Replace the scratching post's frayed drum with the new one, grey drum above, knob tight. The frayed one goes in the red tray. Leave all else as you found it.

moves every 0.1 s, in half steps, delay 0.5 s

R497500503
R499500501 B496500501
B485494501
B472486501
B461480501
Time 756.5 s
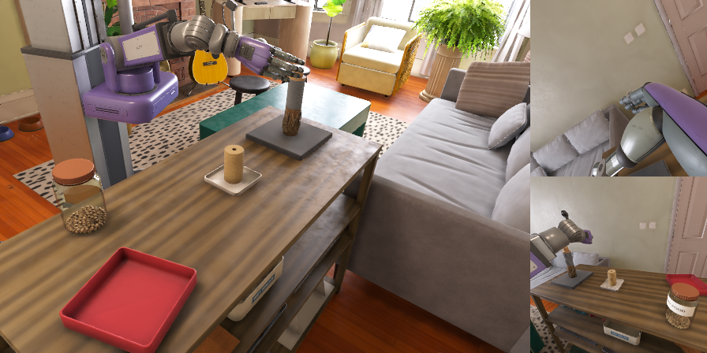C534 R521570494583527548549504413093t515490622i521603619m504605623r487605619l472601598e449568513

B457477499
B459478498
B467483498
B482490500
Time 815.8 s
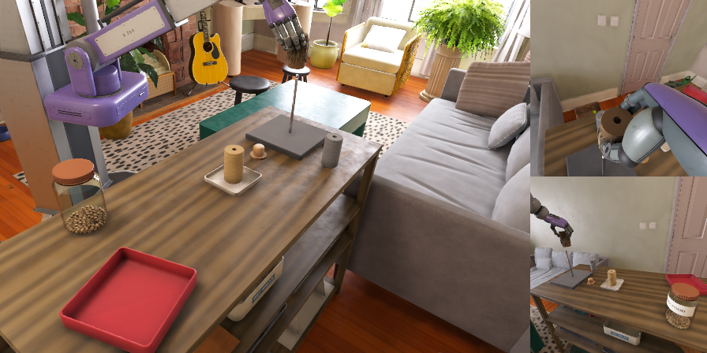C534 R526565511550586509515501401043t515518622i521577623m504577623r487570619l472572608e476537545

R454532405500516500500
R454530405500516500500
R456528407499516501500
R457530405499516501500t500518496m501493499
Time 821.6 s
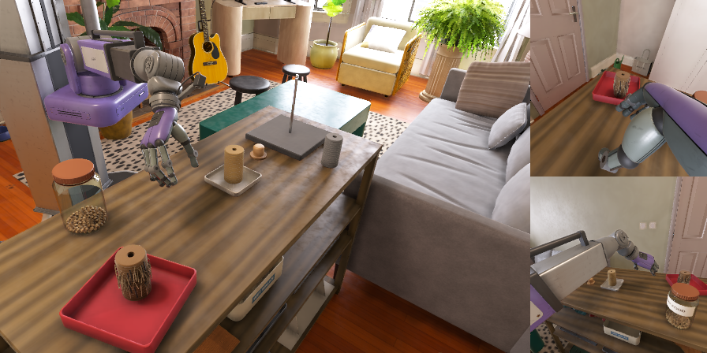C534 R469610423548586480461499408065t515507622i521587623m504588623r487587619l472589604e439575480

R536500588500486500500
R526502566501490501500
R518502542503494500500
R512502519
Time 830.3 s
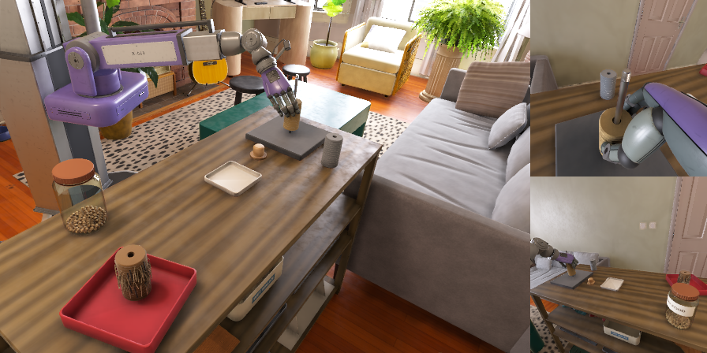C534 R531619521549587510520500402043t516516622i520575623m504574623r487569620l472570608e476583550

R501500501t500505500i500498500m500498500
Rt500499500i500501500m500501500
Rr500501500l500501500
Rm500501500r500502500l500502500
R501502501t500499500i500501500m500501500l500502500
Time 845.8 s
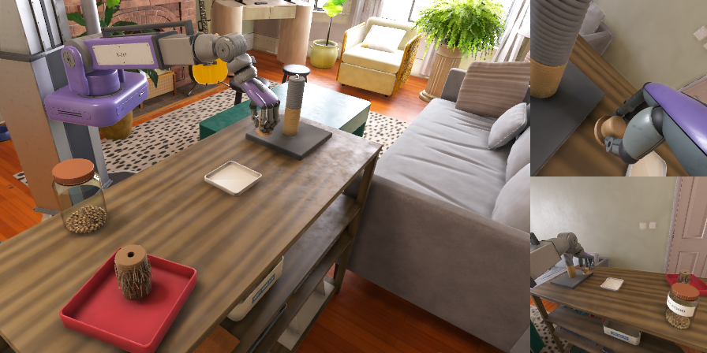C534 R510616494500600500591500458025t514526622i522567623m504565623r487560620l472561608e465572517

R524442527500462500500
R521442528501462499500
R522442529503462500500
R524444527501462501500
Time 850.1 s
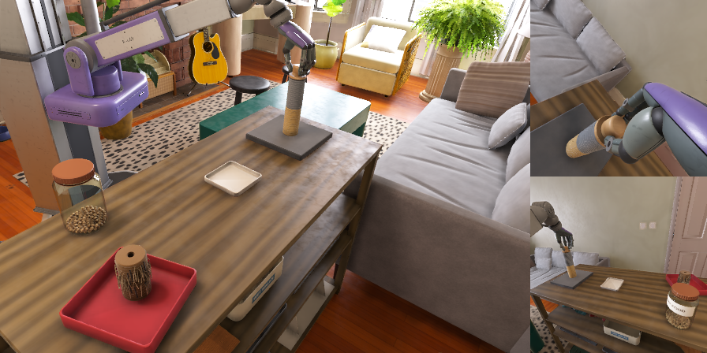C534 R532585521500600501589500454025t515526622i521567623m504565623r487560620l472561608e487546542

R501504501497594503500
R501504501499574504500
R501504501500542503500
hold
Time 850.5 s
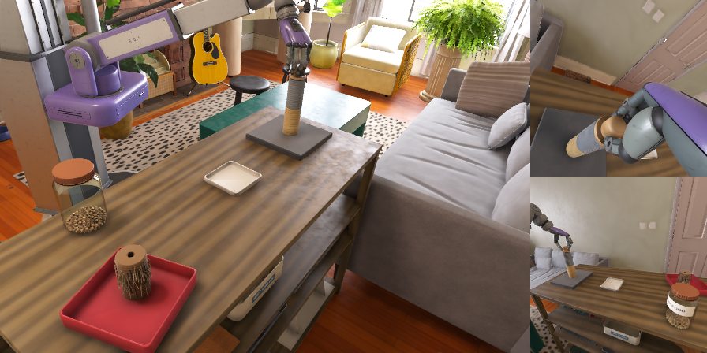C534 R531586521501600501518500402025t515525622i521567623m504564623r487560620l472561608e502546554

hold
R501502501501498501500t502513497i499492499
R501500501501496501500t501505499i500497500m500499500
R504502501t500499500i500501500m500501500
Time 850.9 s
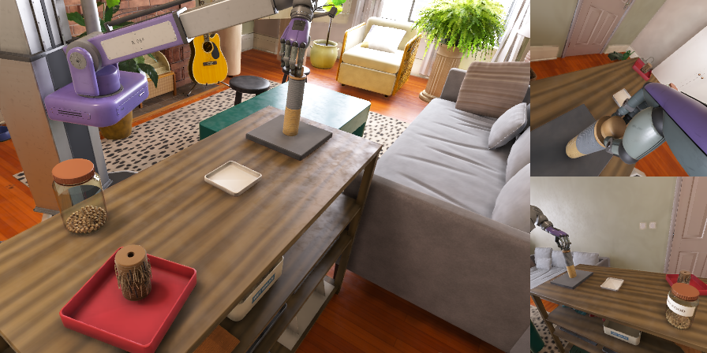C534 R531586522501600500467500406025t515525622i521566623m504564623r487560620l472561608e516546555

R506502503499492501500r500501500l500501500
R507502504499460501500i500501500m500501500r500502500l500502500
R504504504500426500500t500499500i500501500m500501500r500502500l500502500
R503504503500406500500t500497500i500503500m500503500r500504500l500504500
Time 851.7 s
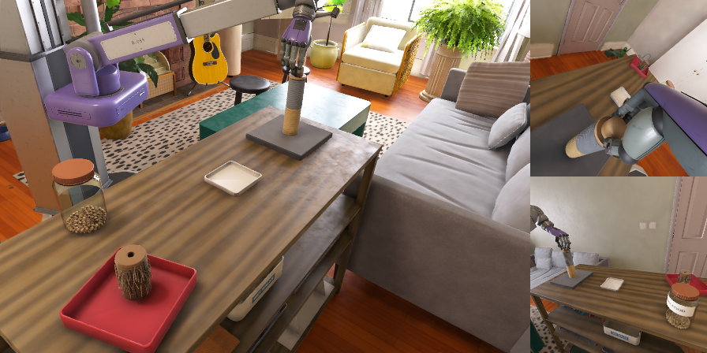C534 R532585522499600500486500401029t515523622i521569624m504566623r487561620l472562608e509546556

R501504501500392497500i500499500l500504500
R501504501501394499500
R503504503501394499500t500501500i500499500
R501504501503394500500
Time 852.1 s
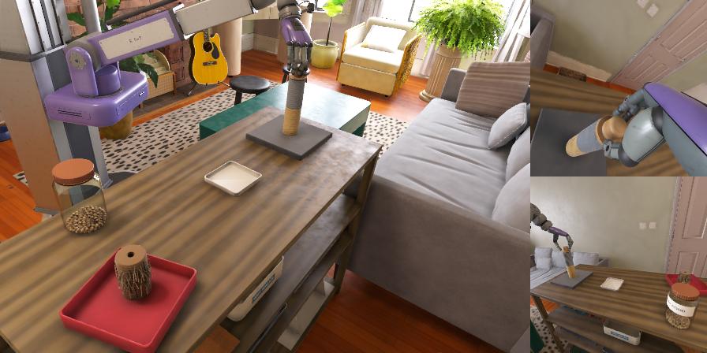C534 R532585522499600500558501419041t515519622i521576623m503574622r487570620l472571608e491546548

R501502501503396500500t500502500m500498500r500497500l500498500
R503502500503408500500t500505500i500496500m500495500r500494500l500495500
R503502500503426500500m500495500r500494500
R501502501501458501500t500504500m500495500r500494500l500494500
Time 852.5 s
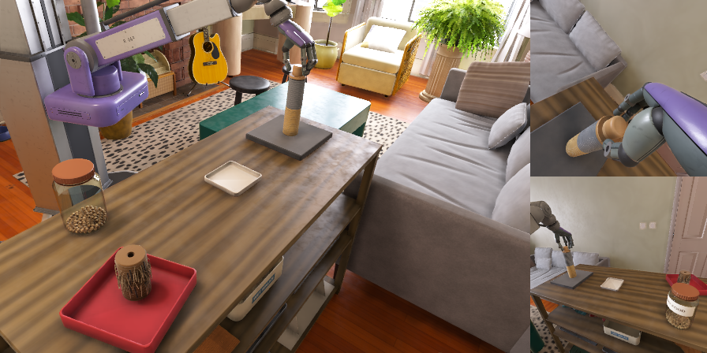C534 R532585522500600499600500495039t515520622i521575623m504575623r487575620l472576607e485546531

R501504501501484501500t500504500i500496500m500495500r500494500l500492500
Rt500499500m500495500r500493500
Ri500496500m500499500r500493500l500494500
Rt500502500i500501500m501499500r500499500l500499500
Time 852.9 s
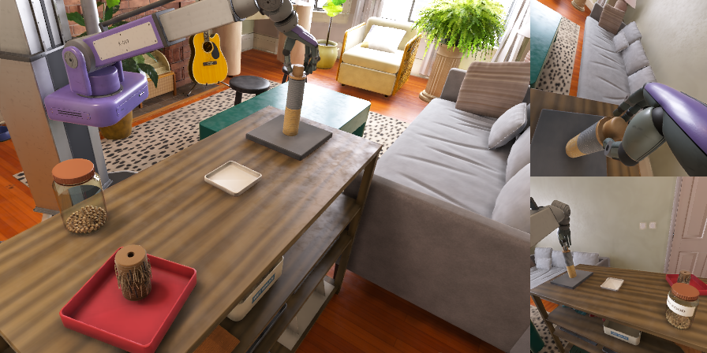C534 R532585522501600499584500554033t515523622i521572623m504571623r487571620l472573608e492545516

R503504500500508500500t500508499i499498500m501497499
R503504500499540501500t501514497i499495499m500495499
R503504503500574503500t501515496i499492499m500494498
R503504503500594500500t501512496i500493498
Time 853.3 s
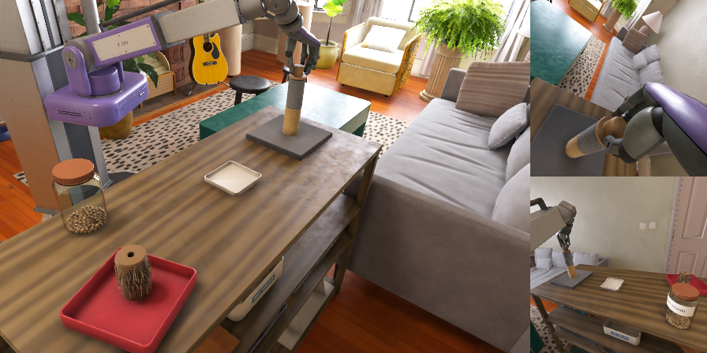C534 R531585522501600500576499564028t515524622i521569623m503567623r487563620l472565608e494545514

R503504503499604499500t501514495i500491498m500492497r500498499l500499500
R503504503500608500500t501515495i500491498
R504504501500608500500
R504504501499608501500
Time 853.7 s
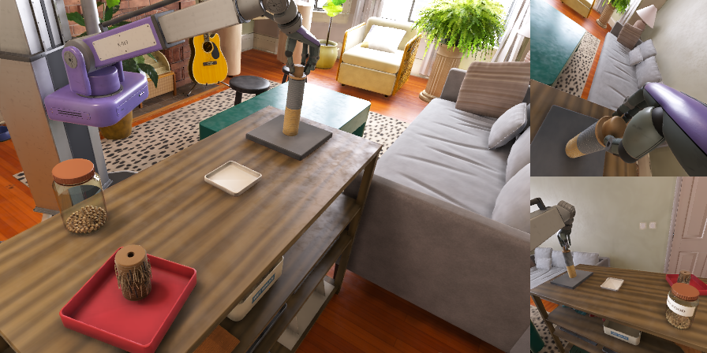C534 R532585522500600500588500548026t515527622i521569623m504567624r487563620l472564608e489545520

R503504500499606501500
R503504500499608501500
R501504501497610503500
R503504503497608503500
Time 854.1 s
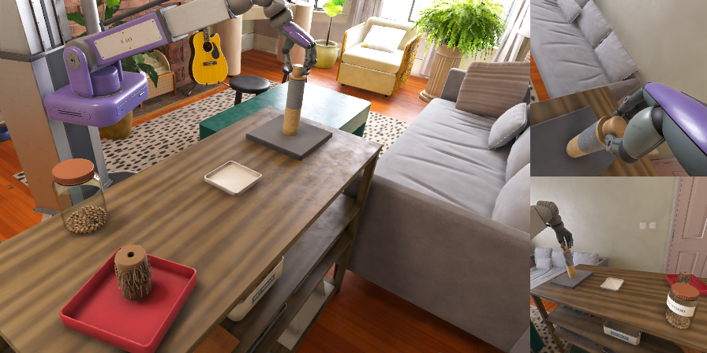C534 R532585522500600501596500472025t515527622i521568623m503567623r487561619l472563608e485546538

R504504501499604501500
R503504500500592500500
R501504501499572501500
R501504501500542503500
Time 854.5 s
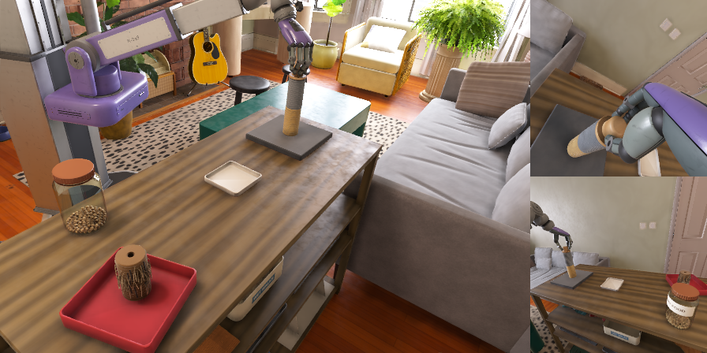C534 R532585522500600501546500411025t515527622i522568623m503567623r487561619l472563608e497546553

Rt501513497i499493499m501494499
Rt501511497i499494499m501495499
Rt501513497i499493499
Rt501511497i499494499
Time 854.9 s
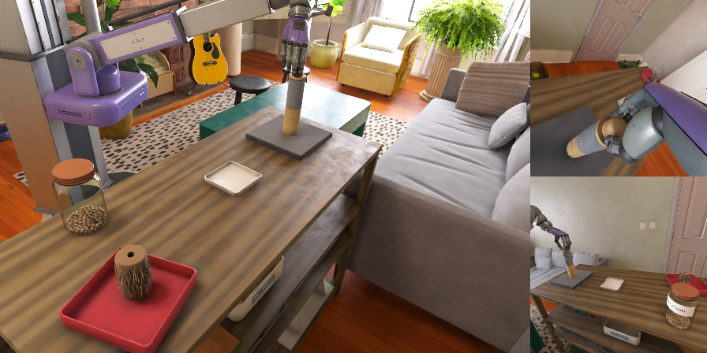C534 R532585522501600500475500403025t515527622i522568623m503566623r487561619l472563608e515546556

R503504503500496500500t500504499i500498499m500498499
R503504503500494500500t500499500i500501500m500501500
Rr500501500l500501500
R501504501500492500500t500499500i500501500m500501500r500502500l500502500
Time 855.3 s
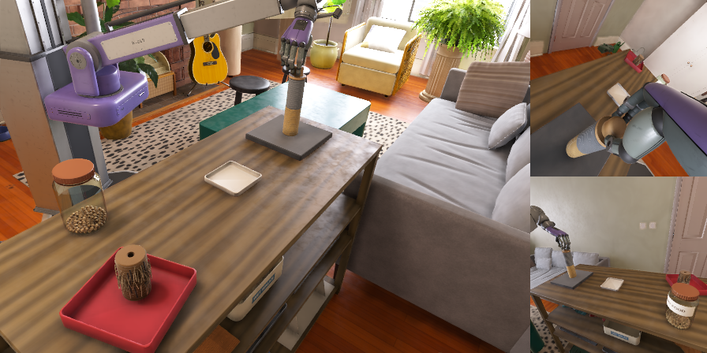C534 R532585522500600500464500407026t515526622i521568623m504566623r487561619l472563608e517545555

R503504500500462500500m500501500l500502500
R503504503500428500500t499497500i500503500m500503500r500504500l500504500
R503504503500404500500t499494500i500505500m500507500r500508500l500506500
R501504501500396500500t499496500i500504500r500511500l500510500
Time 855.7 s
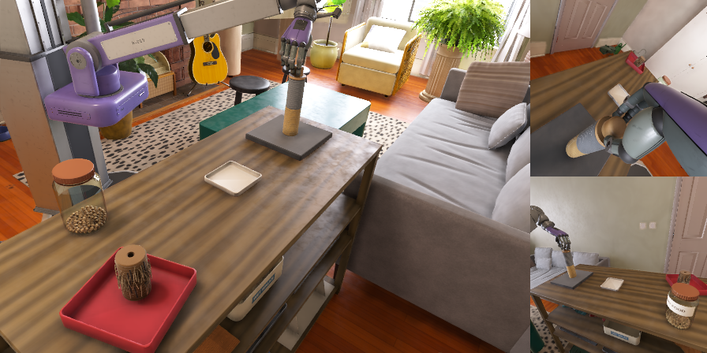C534 R532585522500600500466500406029t516525622i521570623m504568624r487561619l472563608e517545556

R501502501500394500500t500498500m500503499
R503502503500392497500
R502502504500392497500t500501500
R500502503501392499500l501501500
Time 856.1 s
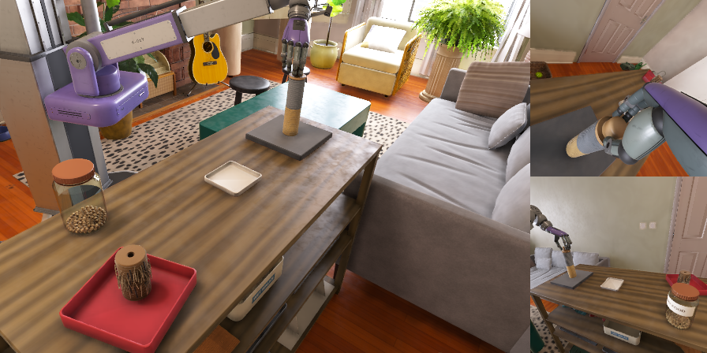C534 R532585522499600500512500401035t515522622i521572623m504571624r487566619l472568608e504546555

R501502501501394499500
R503502500501394499500
R501502501501392499500
R501502501501394499500t500502500i500499500m500499500r500499500l500498500
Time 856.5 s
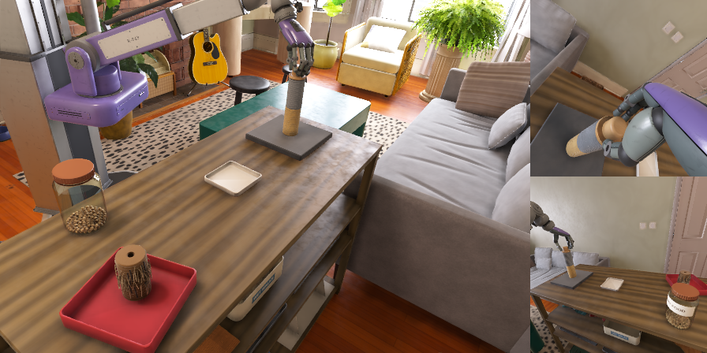C534 R532586522499600500585501448039t515520622i521574623m504574623r487574619l472576608e488546545

R503502500501408499500t500505500i500496500m500496500r500496500l500495500
R504502501501426499500t500505500l500496500
R504502501503456500500t500505500i500496500m500496500r500496500l500495500
Rt500499500i500496500m500496500r500496500l500493500
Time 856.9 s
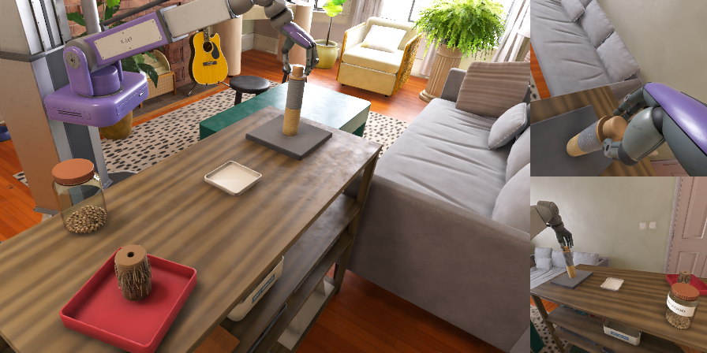C534 R531586522499600499599501515038t515521622i521574623m504574623r487574619l473576607e486546526

Ri500496500m500496500r500496500l500493500
Ri500496500m500496500r500496500l500494500
R501504501t499500500i499500500m500496500r500496500l500496500
R501504501500506500500t499502500i499499500m501500500r500496500l500499500
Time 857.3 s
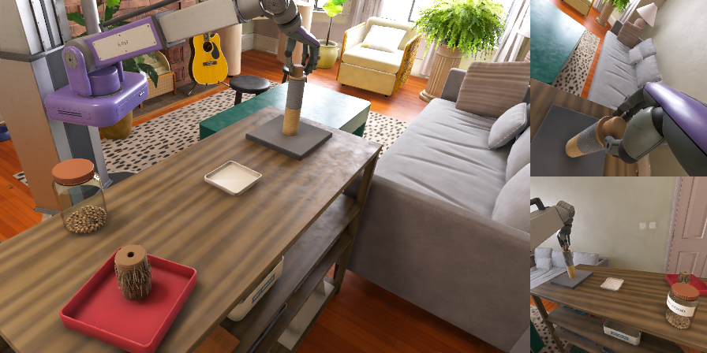C534 R532585522501600500577500563031t516525622i521570623m504570623r487570619l473571607e493545515

R501504501500538500500t500508498i500496499m500499499r500497500
R501504501500574500500t501513497i500493499m500497499
R503504503499596501500t502514496i500492498m500495498
R504504501499604501500t502514496i499491498
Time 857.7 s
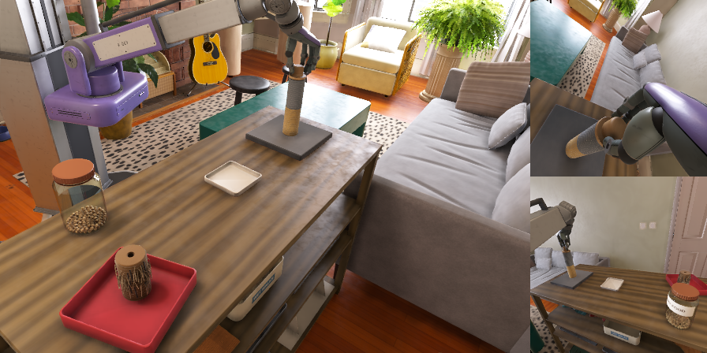C534 R532585522500600500577499564029t516523622i521568623m504566623r487565619l473563608e494545514

R504504501499608499500m500494498
R503504503499608499500i499491498
R501504501499608501500t502513496
R503504500499608501500
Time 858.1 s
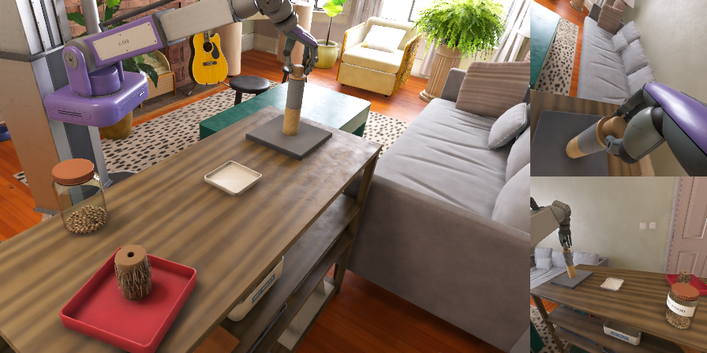C534 R532585522500600500598500522026t514526622i521568623m504567623r487562619l473564607e486546524

R504504501497608500500
R503504503499608501500
R501504501499608501500
R503504500499606501500
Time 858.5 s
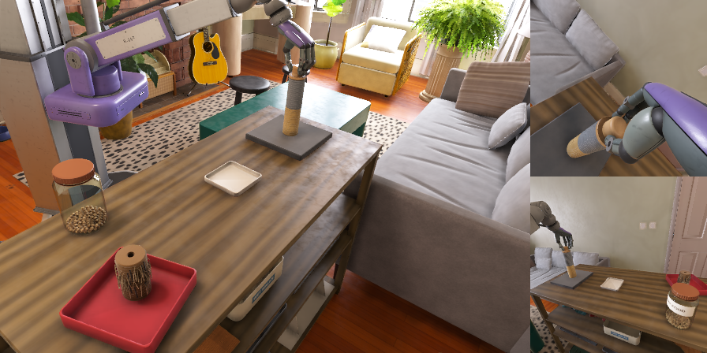C534 R532585522500600501584500445026t515527622i521568623m504567623r487562619l473564607e487546543

R503504500500594503500
R503502503500574503500
R503502503500540503500
R503504503500514503500
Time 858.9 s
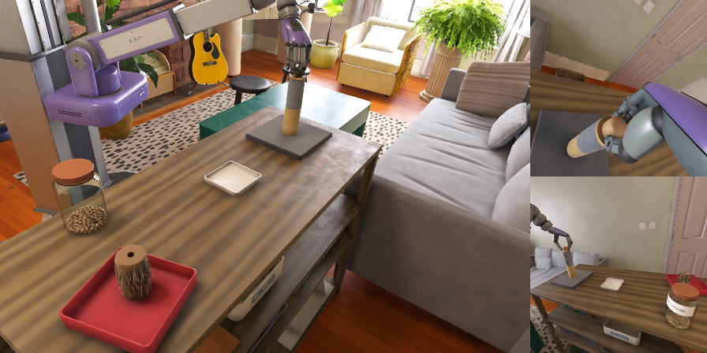C534 R532586522501600500518500402026t516526622i521568623m504567623r487562619l473564607e502546555

hold
hold
R501502501500496500500t501510497i500493499m501497499
R501502501500494500500t500503500i500498500m500499500
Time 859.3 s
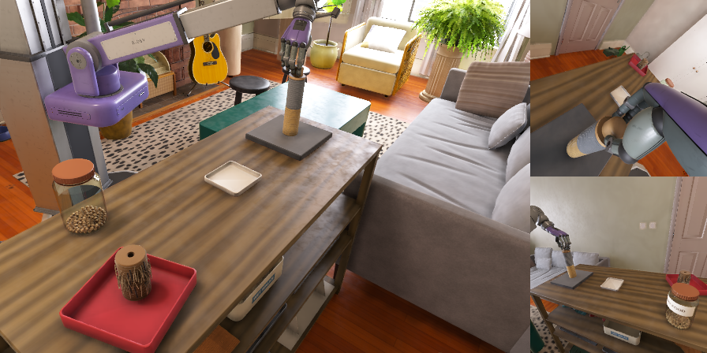C534 R532585522500600500465500406026t515526622i521568623m504566623r487562619l473564607e517545555

Rt500499500i500501500m500501500
R503504503500492500500r500501500l500501500
R503504503500462500500t499499500i500501500m500501500r500502500l500502500
R503504503500426500500m500501500r500502500l500502500
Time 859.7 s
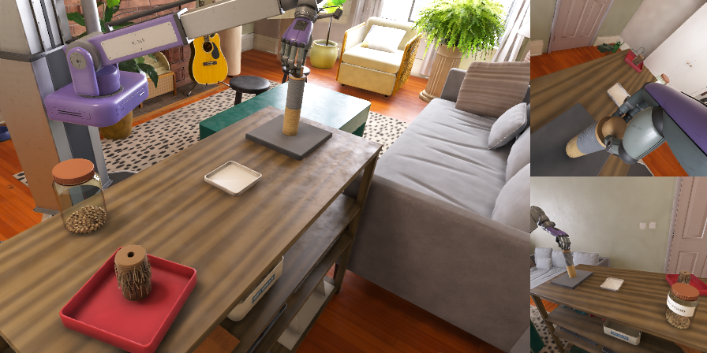C534 R532585522500600500464500407026t516526622i521568623m504566623r487562619l473564607e517546555

R501504501500406500500t499497500i500503500m500503500r500504500l500504500
R503504503500398500500t500496500i500503500m500504500r500504500l500504500
R503502503501394499500m500504500r500504500l500504500
R501502501500392497500m500503500r500506500l500504500
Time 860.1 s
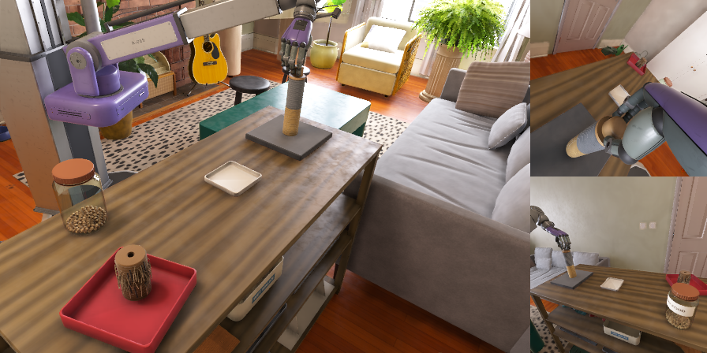C534 R532585522500600500478500403029t516525622i521570623m504568623r487563619l473564608e514546556

R501502501500392497500i500501500m500502500r500507500l501504500
R503502503501394499500
R503502503501394499500i500501500l500503500
R501504501501392499500l499503500
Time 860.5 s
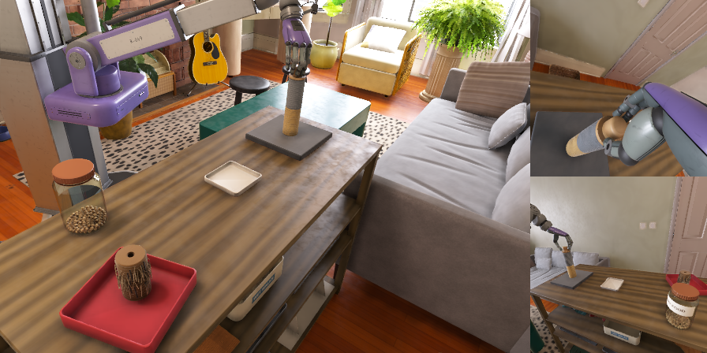C534 R532586522499600500550501413036t515521622i521573623m504572623r487568619l473569608e495546551

R501504501501394499500l499503500
R503502500501396499500t500503500i500497500m500498500r500499500l500496500
R503502500503410500500t500505500i500494500m500495500r500496500l500494500
R503502500503428500500t500505500i500494500l500494500
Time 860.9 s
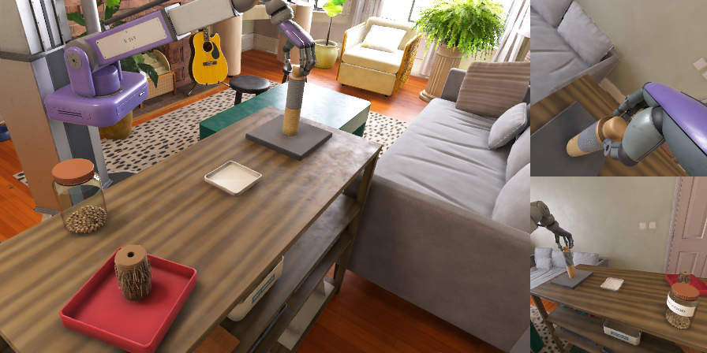C534 R532586522499600499597501476038t515520622i521574623m504574623r487575619l473573608e485546536

R501502501503456500500t500505500i500494500m500495500r500496500l500494500
Rt499499500i500494500m500495500r500496500l500494500
R503504500i500496500m500495500r500496500l500494500
Rt499501500m500499500r500496500l500496500
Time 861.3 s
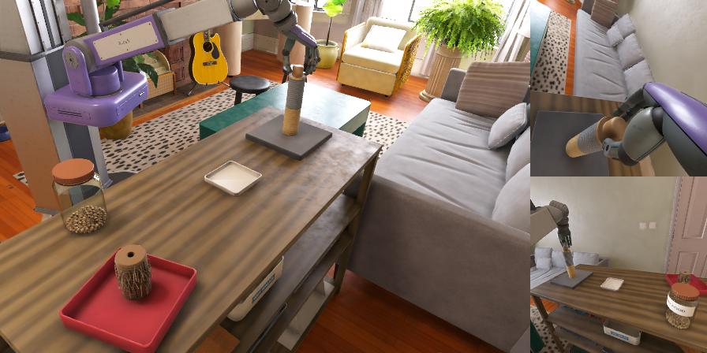C534 R532586522500600499588500548034t515523622i521571623m504572623r487573619l473571608e490546519

Rt500509498i500495499r500494500
R503504500500506500500t501515496i499492498m501498498r500493500
R501504501499538501500t501517495i499489498m501496498
R503504503499574501500
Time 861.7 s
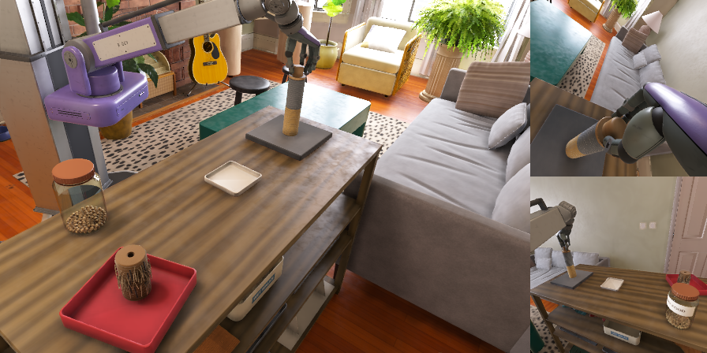C534 R532585522501600500577499564028t516523622i521567623m504566623r487568619l472564608e494545514

R503504503500596500500i499488498m500495499
R504504501500604500500t502515496
R503504500499606501500t503515496
R503504500497608500500
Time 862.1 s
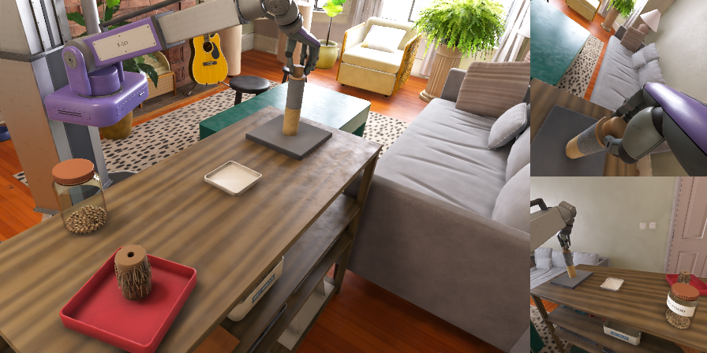C534 R531585522500600500584500554026t516526622i521567623m504567623r487561619l472562608e491546517

R501504501497608500500
R501504501499608501500
R503504503499610501500
R503504503499608501500
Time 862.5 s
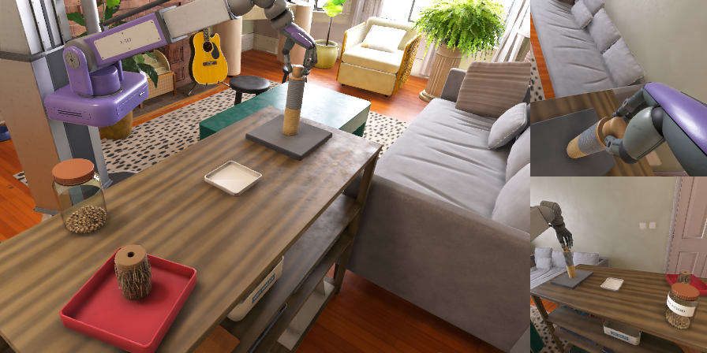C534 R532585522500600501598500482025t515526622i521566623m504567623r487560619l472562608e485546533

R503504503499610501500
R503504503499606501500
R503504503500592503500t504515495
R503504503500574503500
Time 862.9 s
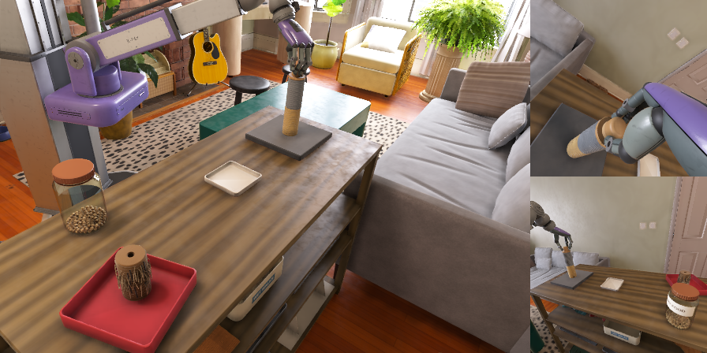C534 R532586522501600500546500411025t515526622i521566623m504567623r487560619l472562608e493546550

R503504503500544503500
hold
hold
R504504504501498501500t502512497i499492499m500497499
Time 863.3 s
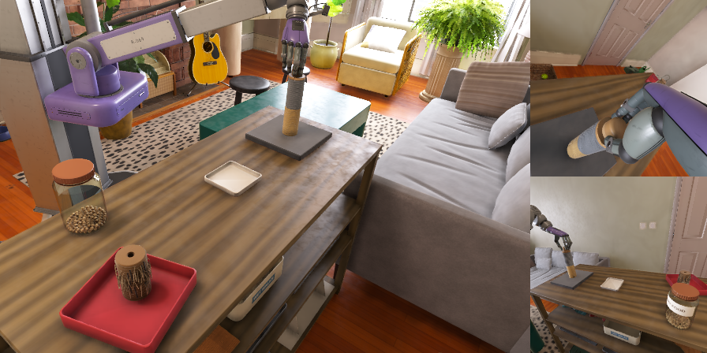C534 R532586521501600500483500402025t515526622i521566623m504566623r487560619l472562608e512546556

R504504504501494501500t501504499i500497499m500499499
R502504504t500499500i500501500m500501500
R502504504500492500500r500501500l500501500
R503504503500462500500t500499500m500501500r500502500l500502500
